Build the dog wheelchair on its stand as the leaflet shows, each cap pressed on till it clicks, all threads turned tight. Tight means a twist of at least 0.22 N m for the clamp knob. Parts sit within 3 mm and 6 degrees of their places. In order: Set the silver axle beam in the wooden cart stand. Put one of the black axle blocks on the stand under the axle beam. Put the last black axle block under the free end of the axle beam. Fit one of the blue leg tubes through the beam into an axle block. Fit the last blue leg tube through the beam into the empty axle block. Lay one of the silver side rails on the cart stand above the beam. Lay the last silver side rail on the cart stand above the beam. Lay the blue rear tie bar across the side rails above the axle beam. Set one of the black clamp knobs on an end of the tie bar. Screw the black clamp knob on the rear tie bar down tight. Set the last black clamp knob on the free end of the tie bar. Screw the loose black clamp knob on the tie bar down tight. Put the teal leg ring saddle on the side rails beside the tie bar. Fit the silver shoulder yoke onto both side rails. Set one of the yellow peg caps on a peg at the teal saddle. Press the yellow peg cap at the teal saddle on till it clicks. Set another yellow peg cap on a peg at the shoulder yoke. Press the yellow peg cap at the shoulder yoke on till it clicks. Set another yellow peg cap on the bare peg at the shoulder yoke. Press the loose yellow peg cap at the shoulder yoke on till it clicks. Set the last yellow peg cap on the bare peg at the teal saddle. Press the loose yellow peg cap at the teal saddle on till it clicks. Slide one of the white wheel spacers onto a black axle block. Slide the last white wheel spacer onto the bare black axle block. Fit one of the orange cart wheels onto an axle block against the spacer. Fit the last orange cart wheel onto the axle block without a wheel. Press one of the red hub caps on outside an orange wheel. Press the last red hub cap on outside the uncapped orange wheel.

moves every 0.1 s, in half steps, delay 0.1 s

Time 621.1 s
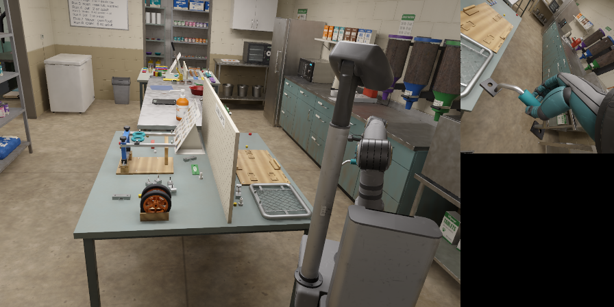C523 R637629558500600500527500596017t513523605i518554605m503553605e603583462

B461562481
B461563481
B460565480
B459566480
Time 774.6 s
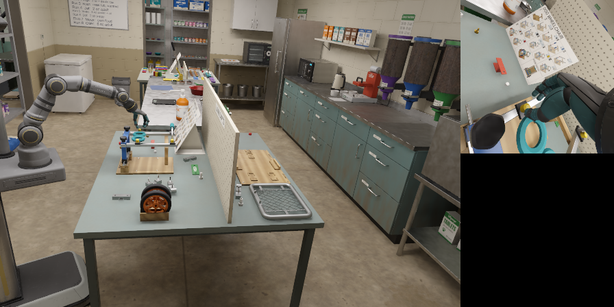C523 R386655700501600499577500564028t512519604i518559605m503560605e303592641

hold
hold
R502498499
R502498499
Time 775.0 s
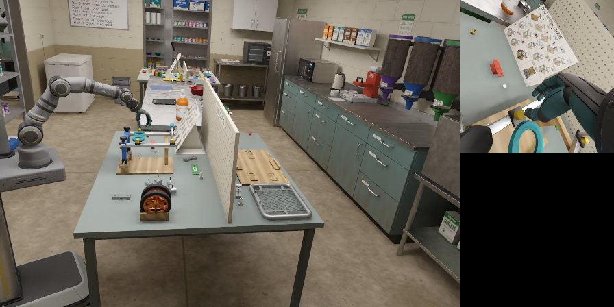C523 R389655702500600500577500564028t512519604i518559605m503560605e305593642

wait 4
R502502499
R502506499
R502508499
R499508498
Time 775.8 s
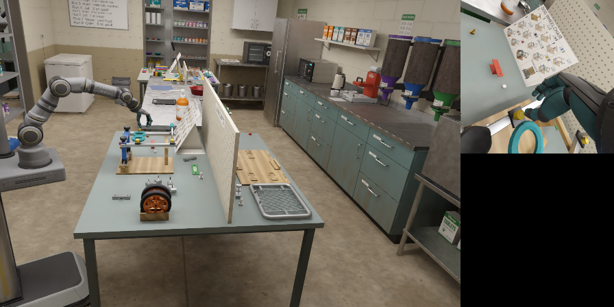C523 R389655702500600500577500564028t512519604i518559605m503560605e305593642

R499508498
R499508498
R502512499t501499500
R502514499
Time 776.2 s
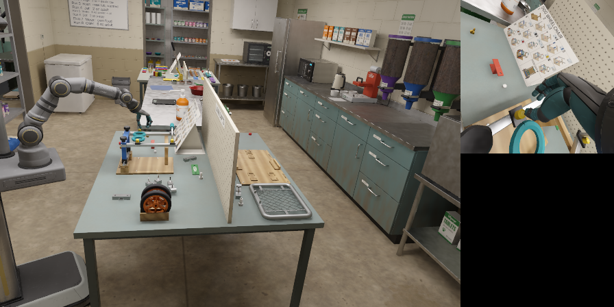C523 R389656702500600500577500564027t512520604i518559605m503560605e305593642

R502516499
R500520500
R500522500
R501524502t501498501
R503528501
R503530501
R503534501
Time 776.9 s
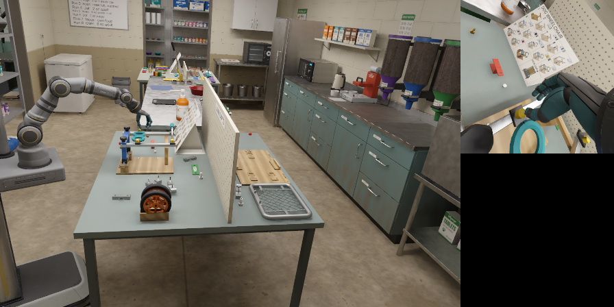C523 R389656701500600500577500564027t512520604i518559605m503560605e306593642

R503536501t501497502
R503540501
R505502502t501496502
R503504503
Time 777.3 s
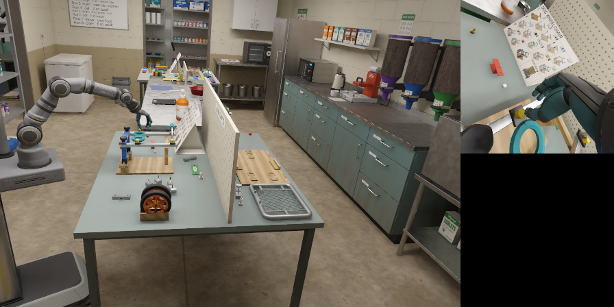C523 R389656701500600500577500563026t512520604i518559605m503560605e306593642

R503504503
Rt501497501
hold
hold
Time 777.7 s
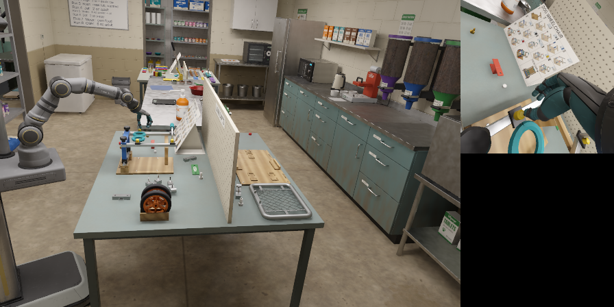C523 R389656702500600499577500564028t513519605i518559605m503560605e306593642

R499502498t501497500
R499498498
R499494498
R500490500
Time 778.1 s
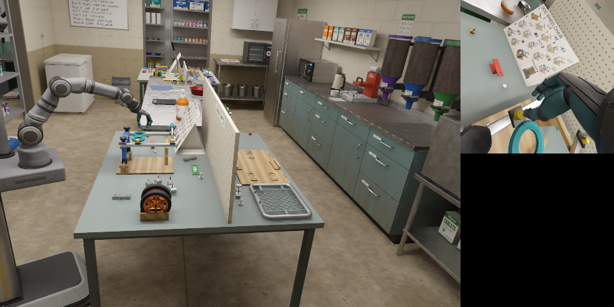C523 R389656702500600500577500564030t513517605i518559605m503560605e305593642

Rt500501499
Rt499502499
Rt499502499
hold
Rt500501500
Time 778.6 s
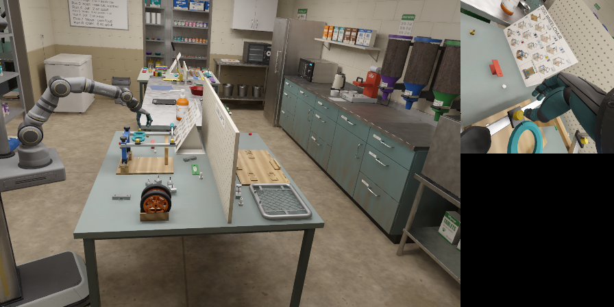C523 R389655702500600500577500564028t513519604i518559605m503560605e305593642

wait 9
R487500490
R474500485
R468506481
R472514484
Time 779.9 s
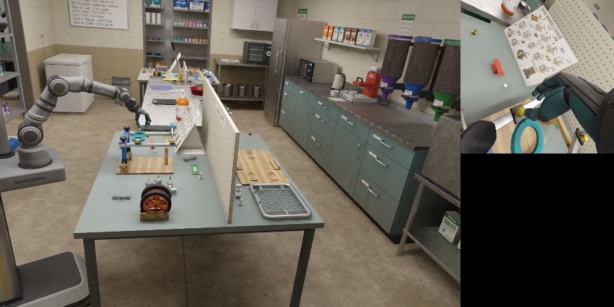C523 R386655700500600500577500564028t513519604i518559605m503560605e302591640

R483524490
R493528494
R499524498
hold
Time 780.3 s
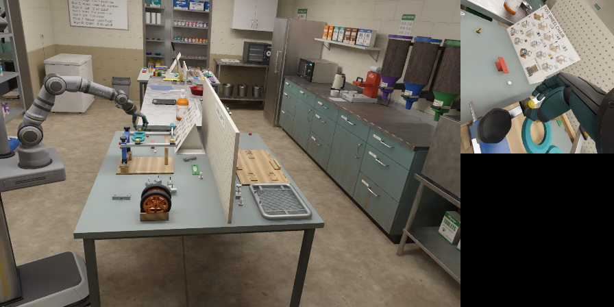C523 R383658699500600500577500564028t513519604i518559605m503560605e301590640

hold
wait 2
Rt500503500i500498500m501498500
Rt500505500i500496500m501495500
Ri500496500
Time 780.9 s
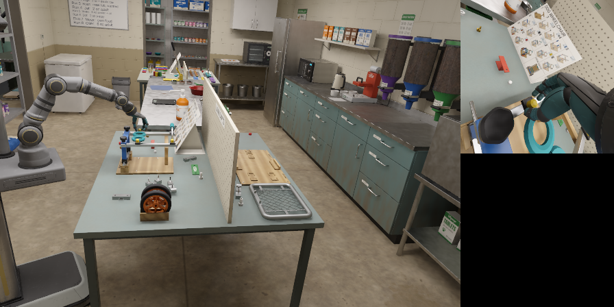C523 R384660699500600500577500564027t513520604i518559605m503560605e301590640

Rt500504500i500495500m500496500
Rt500504500i500495500m500496500
Rt500504500i500495500m500496500
Rt500504500i500495500m500495500
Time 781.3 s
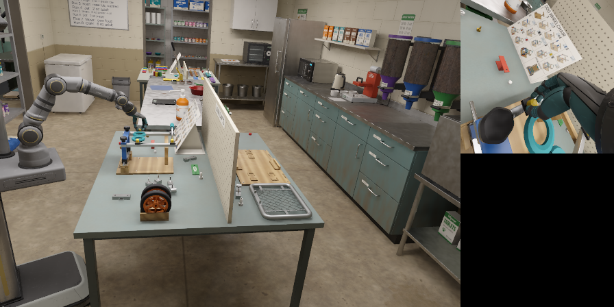C523 R384660699500600500577500564015t513525605i518552605m504553605e301590640

Rt500499500i500495500m500495500
Ri500498500m500495500
Rt500504499m499500500
Rt500510498i500497499
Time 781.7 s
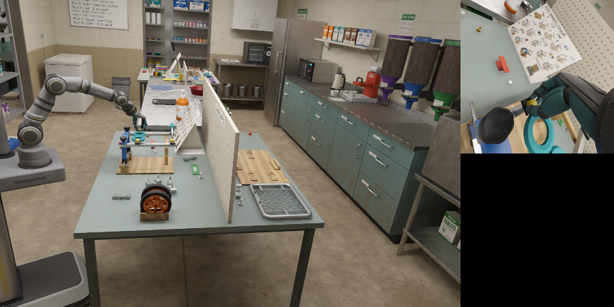C523 R384659699500600500577500564011t513524605i518549606m504549606e301590640

Rt501513497i499495498m500500499
Rt501510497i499494497m501498498
Rt500508498i499494498m501497499
Ri500494498
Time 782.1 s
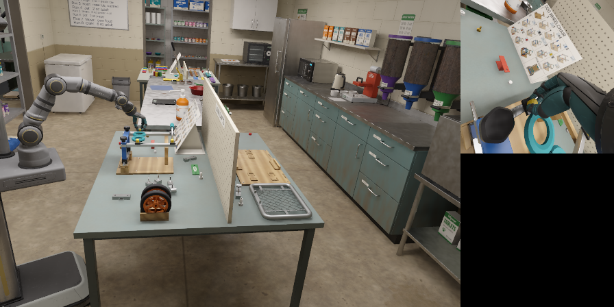C523 R383660699500600500577500564009t513528604i517549605m504550605e301590640

hold
hold
hold
hold
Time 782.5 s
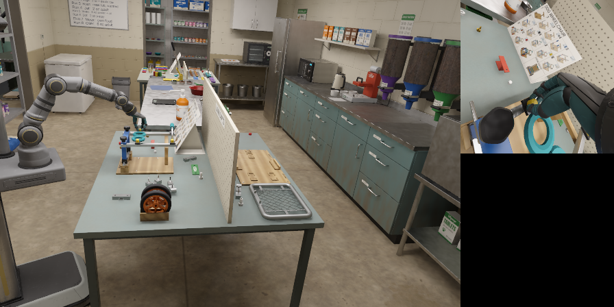C523 R383660699500600500577500564009t513528605i518548605m504550605e301590640

Rt501509497
hold
hold
R502496499t501510497i499494498m500497498
R502494499
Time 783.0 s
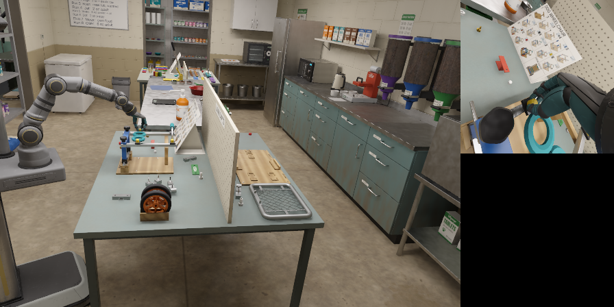C523 R383660699500600500577500564008t513528604i518548605m504550605e301590640

R502492499
R502492499i500493498m500497499
hold
hold
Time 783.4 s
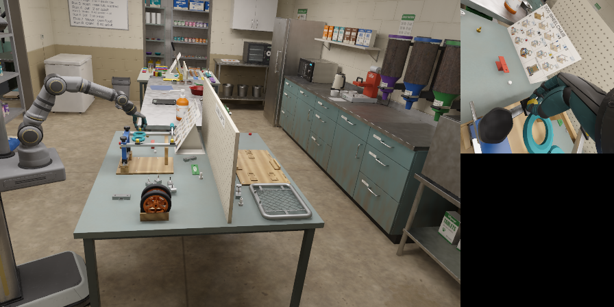C523 R384659699500600500577500564008t513528604i518549605m504549605e301590640

Rt501511497
hold
hold
R499496498500486500500
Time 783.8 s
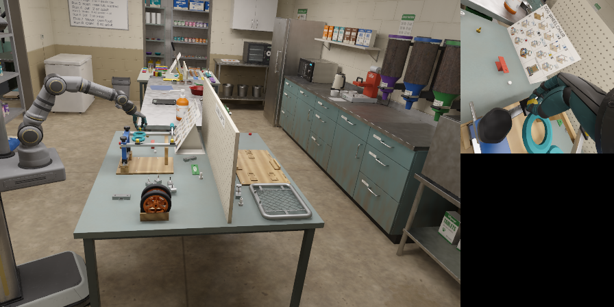C523 R384658699500600500577500564008t513528604i518548605m504549605e301590640

R499494498500470500500
R499490498500450500500
R499490498500436500500
R499486498500426500500
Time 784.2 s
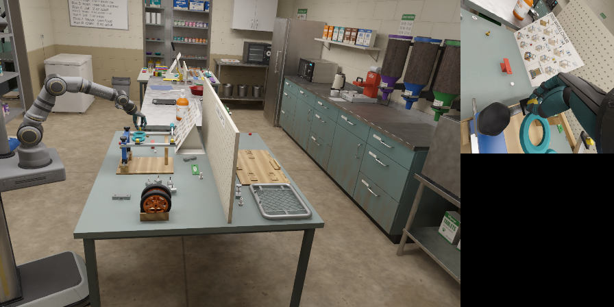C523 R383657699500600499565500576008t513528604i518548606m504549605e305591637

R499486498501422502500
R499484498501420502500
R501484497502420499500
R499482498502420499500
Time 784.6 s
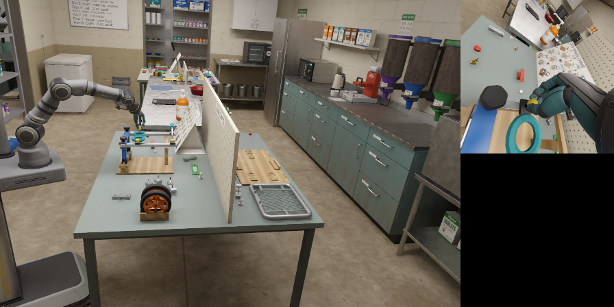C523 R383655699500600499532501595008t513528604i518548606m504549605e311595634

R499474498502424499500
R499442498500442500500
R500410500500470500500
R506402504500506500500
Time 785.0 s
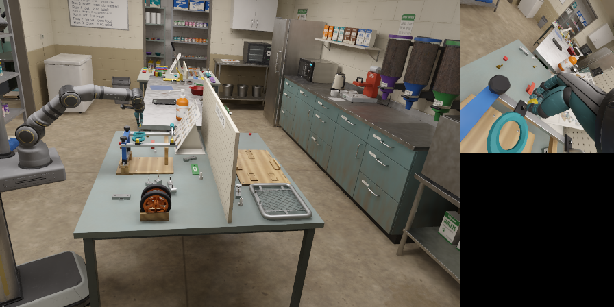C523 R383649698501600500487500599008t513528604i518548606m504549605e321604636

R515418511501536502500
R527450517501558502500i499492497m500496498
R533474523500570500500
R537490526500578500500
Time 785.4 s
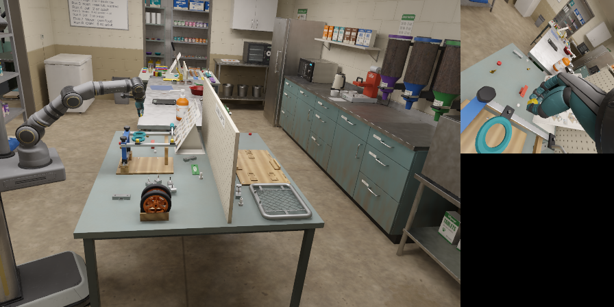C523 R385637700500600500501500600008t513528604i518548605m503549605e320603637

R539496527500580500500
R541498526502580499500
R541498526501578497500
R539498525501576497500
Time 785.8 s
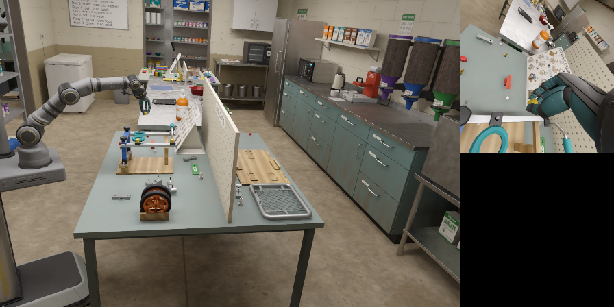C523 R392636705500600500549500587008t513528604i518548605m503549605e315600642

R536498524501572497500
R528498521502560499500
R521498515500544500500
R512498508500526500500
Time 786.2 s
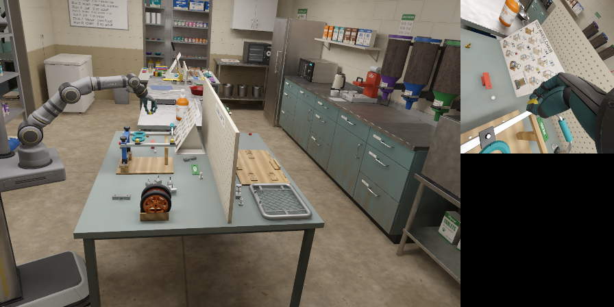C523 R397636709500600500578500563008t513528604i518548605m503549605e314602649

hold
hold
hold
hold
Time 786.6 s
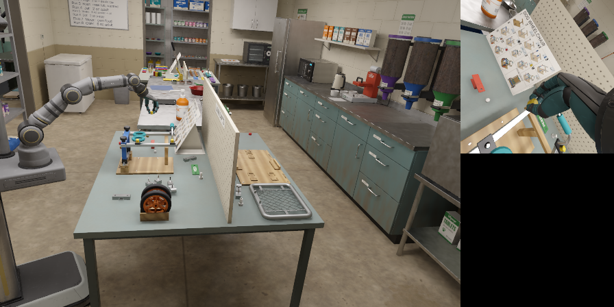C523 R398636709500600500583500556008t513528604i518548605m503549605e314603650

B501503497
B505511489
B511522477
B517534464
